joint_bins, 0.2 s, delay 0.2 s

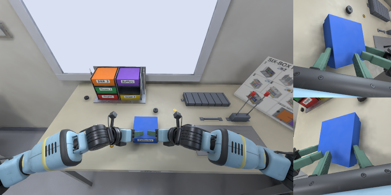R joints 61 40 -74 118 29 -50 71, 450 -42 64, 48 55 -68, 30 -84 -46, 57. L joints 56 41 -68 118 34 -49 61, 449 53 64, 46 -57 -68, -34 -82 46, 57. Torso joints 470. Base. Head 0 44. Camera 154 0 593, 72 0 -70, 0 -100 0

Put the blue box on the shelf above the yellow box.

140 113 129 109 140 126 120 128 142 134 127 117 151 136 113 127 128 128 128 128 128 128
